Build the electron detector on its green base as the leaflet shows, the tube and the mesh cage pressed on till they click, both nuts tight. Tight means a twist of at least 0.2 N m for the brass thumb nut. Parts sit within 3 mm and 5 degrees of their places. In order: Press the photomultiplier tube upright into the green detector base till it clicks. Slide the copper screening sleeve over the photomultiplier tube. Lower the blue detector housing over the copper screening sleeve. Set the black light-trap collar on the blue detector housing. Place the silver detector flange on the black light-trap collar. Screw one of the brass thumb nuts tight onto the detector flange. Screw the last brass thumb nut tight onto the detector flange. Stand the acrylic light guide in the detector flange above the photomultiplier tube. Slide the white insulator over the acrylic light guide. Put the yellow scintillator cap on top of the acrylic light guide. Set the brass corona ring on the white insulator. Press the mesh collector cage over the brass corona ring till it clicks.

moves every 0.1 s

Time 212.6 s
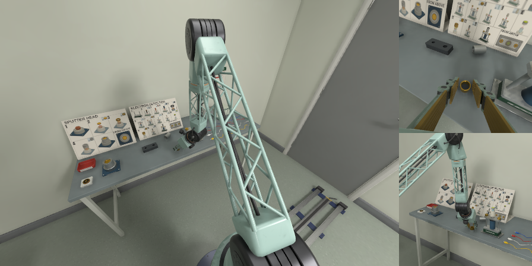C538 R454685448450575543566500576038e503506390

R500500500500500500460
R500500500500500500468
hold
hold
hold
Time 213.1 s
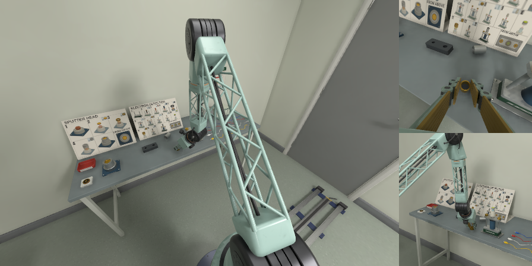C538 R455685448450575543566500575031e503506390

R500490501
R500478501
R502463501500501500500
R504454503500503500500
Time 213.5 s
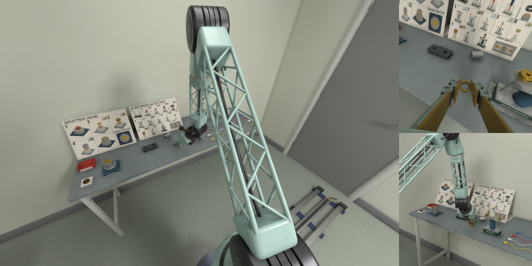C538 R455675449450575545567500575031e504499385

R506447506499504500500
R509445509499505500500
R514446513500506500500
R518448517500506500500
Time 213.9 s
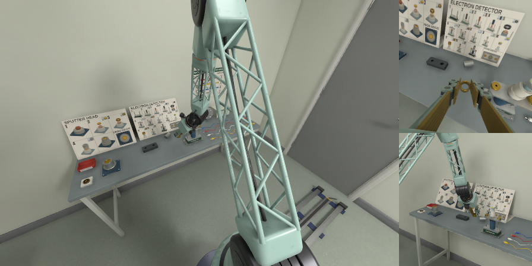C538 R460652453454575548572500569031e510482370

R522451521500506500500
R525455524500506500500
R529459527501506500500
R532463530501506500500
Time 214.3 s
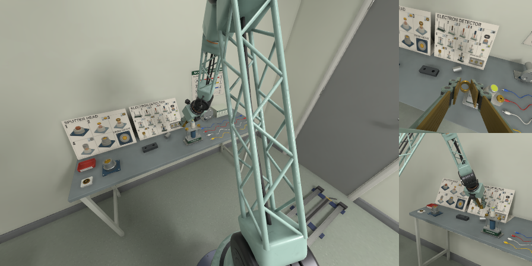C538 R471634463458575551577501563031e518472359

R533468532501506500500
R533474531501506499500
R529485527501505499500
R522496521
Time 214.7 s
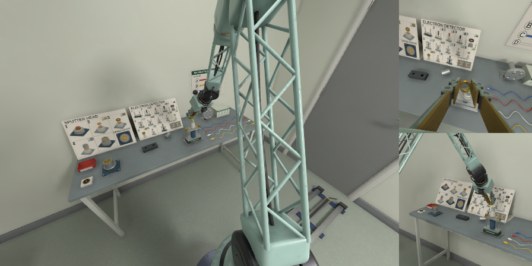C538 R484625475462576553581501558031e525469356

R512508514
R504513506
R500510501
hold
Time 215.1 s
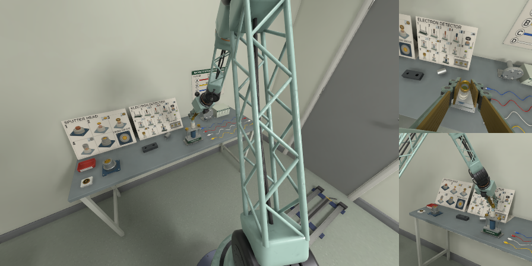C538 R486630477462575554582500558031e527472360

hold
R500500500
hold
hold
hold
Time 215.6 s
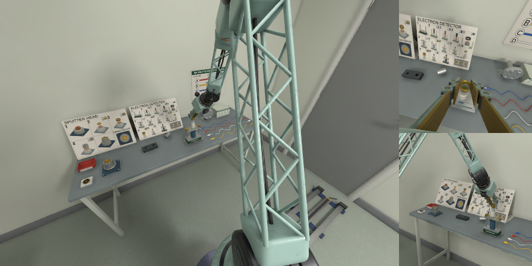C538 R486629477462575554582500558031e527472360

R500502500
R500504500
R500506500
R500506500
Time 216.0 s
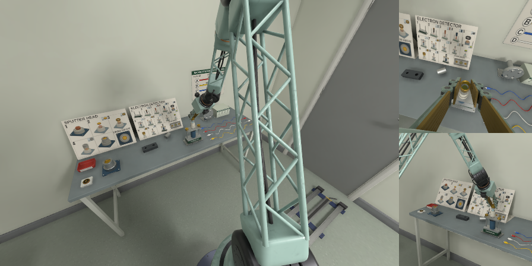C538 R486631477462575554582500558031e527473361

R500506500
R500506500
R500505500
R500505500
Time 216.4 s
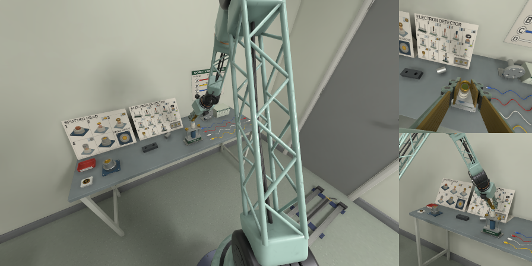C538 R486633477462575554582500558031e526474363

R500506500
R500506500
R500505500
R500505500
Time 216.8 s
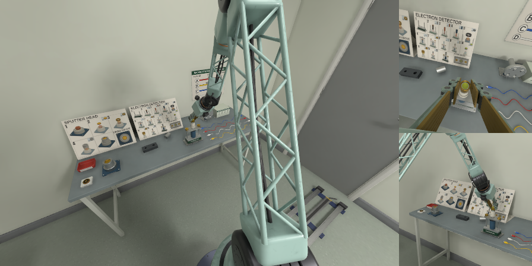C538 R486636477462575554582500558031e526475365

R500505500
R500505500
hold
hold
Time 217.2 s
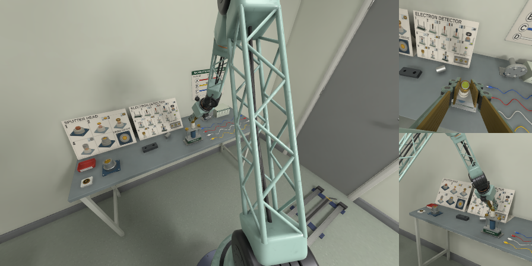C538 R486637477462575554582500558031e526476366

R500501500500500500500
hold
hold
hold
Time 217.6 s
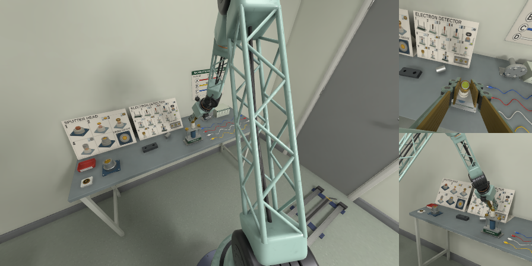C538 R486637477462575554582500558031e526476366

R500501500500500500510
R500501500500500500509
hold
hold
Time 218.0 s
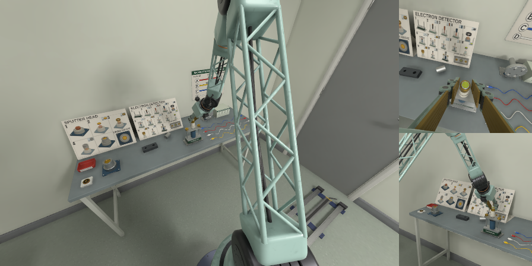C538 R486637477462575554582500558041e526476366

hold
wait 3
R500491500
R499482500
R494478499
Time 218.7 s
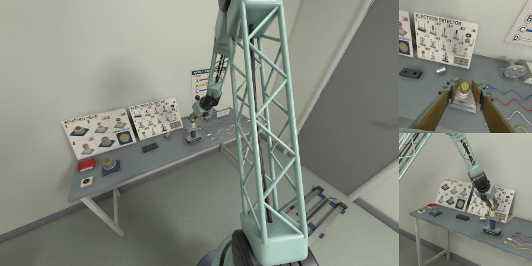C538 R486634477462575554582500557041e526474363

R486484500501497498521
R474498501503491491500
R466509501505485483500
R463517500507480476500
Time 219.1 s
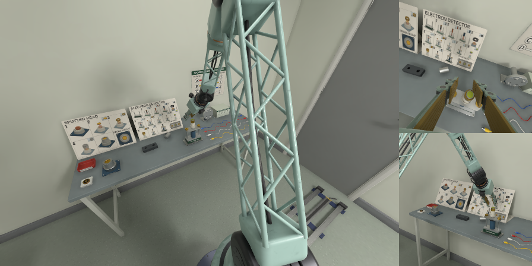C538 R478631477463576553576492564048e520474361

R465519500508476472500
R466520499508475470500
R466520501508475470500
R468519500507476470500
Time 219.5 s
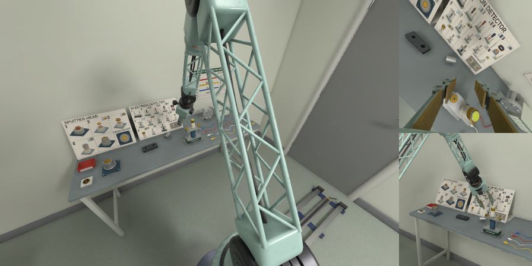C538 R462641477479583551534457584062e504478363

R469517502507476471500
R468517501506476471500
R467518502505476469500
R466520501505476468500
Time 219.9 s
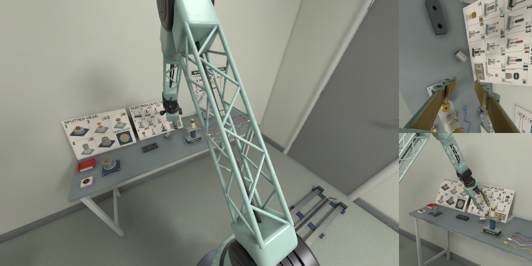C538 R449648477496584554481446582062e487486365

R466520501505476468500
R466520501504476468500
R466521501504477468500
R467523501504477467500
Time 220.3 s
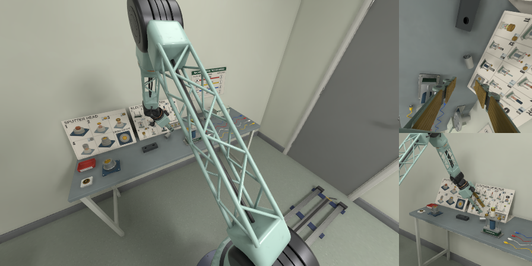C538 R435657478514579559433463564062e467498366

R468526501503478467500
R470530500502482471500
R474534500502486477500
R483531500502492487500
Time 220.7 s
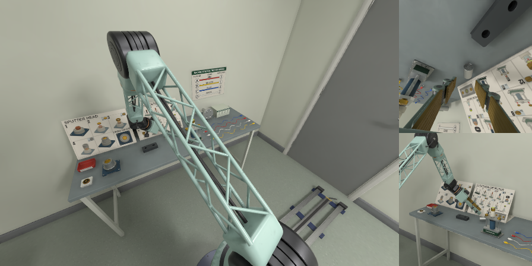C538 R423669478528570566409496542062e448516368

R493524500501496495500
R499513500
hold
hold
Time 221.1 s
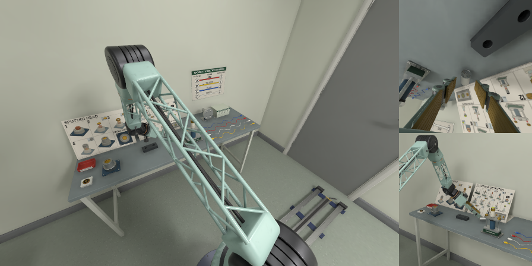C538 R421675478529568567408500539062e443523369

hold
R502506505500501500500
R504513509
R506520514
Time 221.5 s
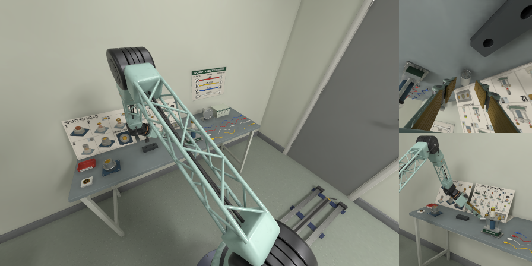C538 R422678480529568567408500540062e443525371

R507521515
R505517514
R504513509
R503506504
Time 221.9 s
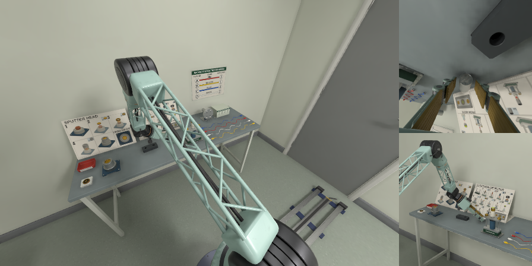C538 R424685485530568567409501540062e444532376

hold
hold
R500500500500500500460
R500500500500500500460
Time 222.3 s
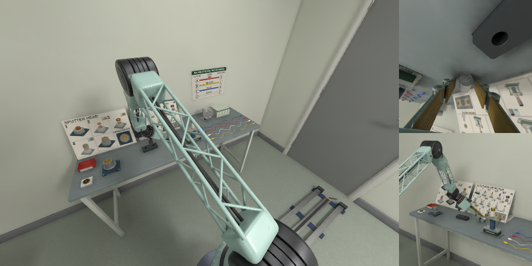C538 R424685485529568567408500540062e444532376

R500500500500500500460
R500500500500500500460
R500500500500500500460
R500500500500500500490
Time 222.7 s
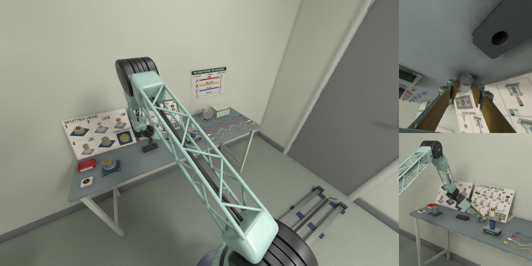C538 R424685485529568567408500540038e444532376

R500500500500500500490
R500500500500500500490
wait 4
R500491500
R502481500500501501500
R508468498500504506500
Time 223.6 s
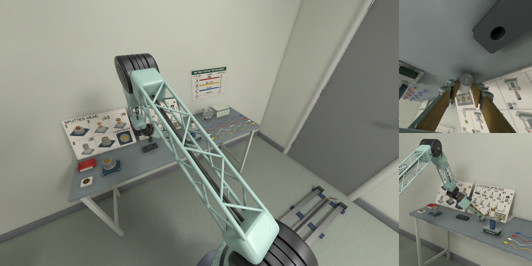C538 R425680485529568567409499541038e445529375

R516461498500508513500
R523459497500513522500
R526462496498518530500
R529466496497521533500
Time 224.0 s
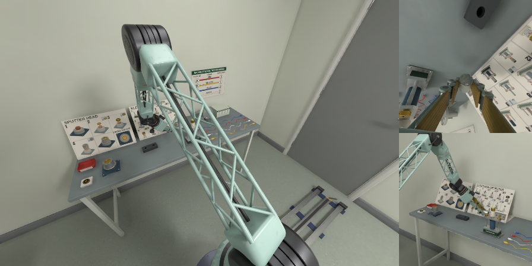C538 R434664484518575563425469558038e459510372

R531467495497522533500
R532469495496523532500
R533470495495523532500
R533471495495524532500
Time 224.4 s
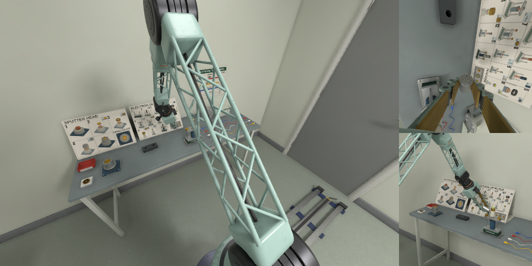C538 R447651482501582557468446578038e479493368

R533472494495524532500
R532472495494524531500
R533473495494524531500
R533473494494524531500
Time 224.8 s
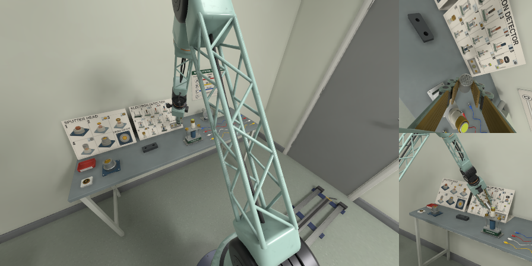C538 R460639480484583554522450584038e499480364

R533473494494524531500
R533475492493524531500
R533474494492523531500
R534475494492522529500
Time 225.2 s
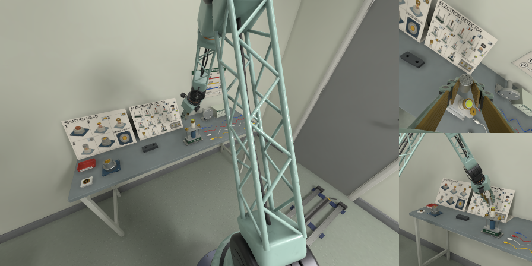C538 R473627478467577555566477572038e516472358

R536479493492520526500
R533487495494515518500
R527498497496509511500
R516509499497505504500
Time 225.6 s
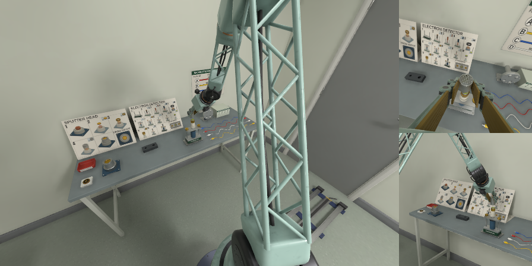C538 R486623476460572556581500558038e527469356

R507513499
R502510500499501499500
hold
hold
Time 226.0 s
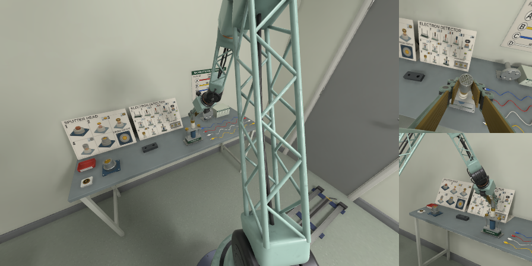C538 R487626476461573556582500557038e528470358

hold
R500505500
R500508500
R500509500
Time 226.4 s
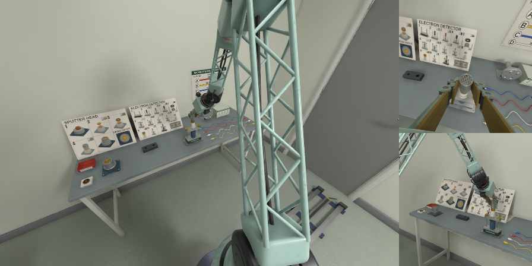C538 R487629476461573556582500557038e528471359

R500506500
R500505500
R500505500
R500503500
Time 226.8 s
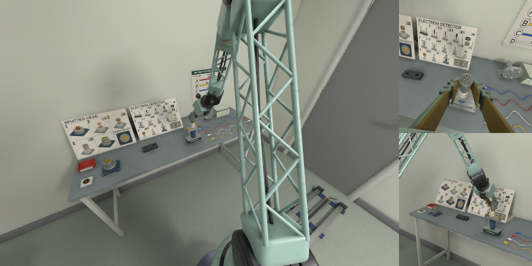C538 R487631476461573556582500557038e528472361

hold
hold
hold
R500506500
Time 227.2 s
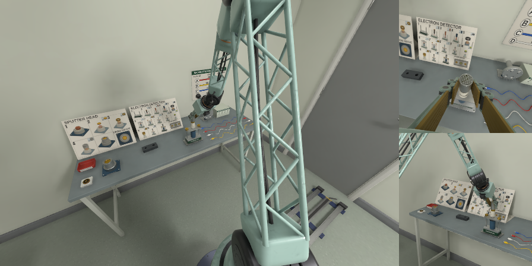C538 R487631476461573556582500557038e527472361

R500512500
R500513500
R500510500
R500506500
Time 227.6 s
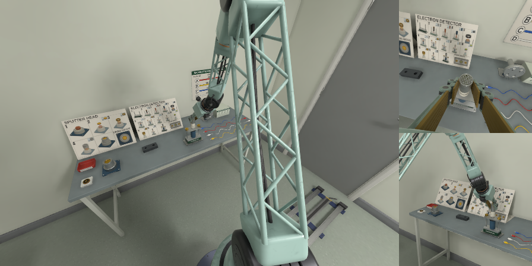C538 R487636476461573556582500557038e527475364

R500503500
hold
hold
R500504500
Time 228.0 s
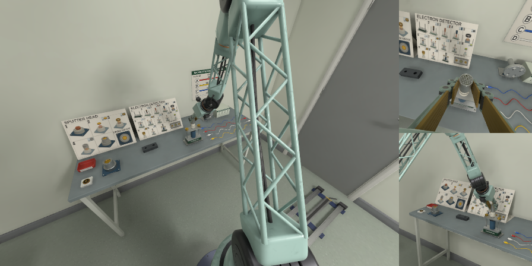C538 R487636476461573556582500557038e527475365

R500508500
R500509500
R500509500
R500508500
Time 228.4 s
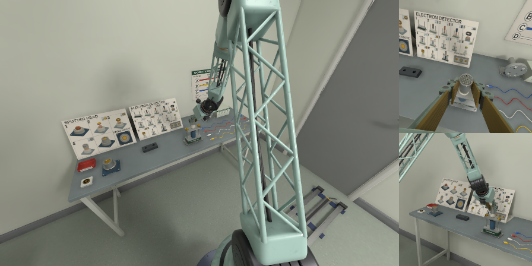C538 R487640476461573556582500557038e527477367

R500508500
R500506500
R500505499
R500506500
